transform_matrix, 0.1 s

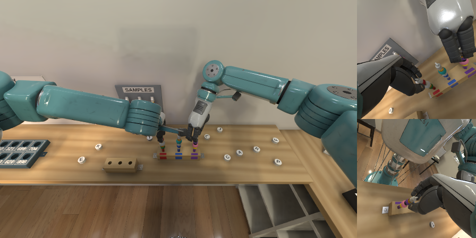R 455 -67 142, 0 1 -100, -81 59 1, 19, tips 15 30 125, 24 64 126, 7 64 125. L 452 65 143, 0 0 -100, -100 -6 0, 18, tips 15 -30 124, 24 -63 125, 7 -63 125. Base. Head 0 45. Camera 136 0 547, 71 0 -71, 0 -100 0
right matrix: -0.593 -0.805 -0.004 0.455 -0.805 0.593 0.008 -0.067 -0.004 0.008 -1.000 0.142; gripper: 0.019; thumb: 0.015 0.030 0.125; index: 0.024 0.064 0.126; middle: 0.007 0.064 0.125
left matrix: 0.060 -0.998 0.004 0.452 -0.998 -0.060 -0.004 0.065 0.004 -0.004 -1.000 0.143; gripper: 0.018; thumb: 0.015 -0.030 0.124; index: 0.024 -0.063 0.125; middle: 0.007 -0.063 0.125
base: 0.000 0.000 0.000
head: 0.000 0.785

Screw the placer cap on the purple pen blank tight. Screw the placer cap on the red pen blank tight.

right matrix: -0.273 -0.962 0.004 0.455 -0.962 0.273 -0.001 -0.066 0.000 -0.004 -1.000 0.142
left matrix: 0.406 -0.914 0.005 0.452 -0.914 -0.406 -0.002 0.064 0.004 -0.004 -1.000 0.143; thumb: 0.015 -0.031 0.124; middle: 0.007 -0.064 0.125
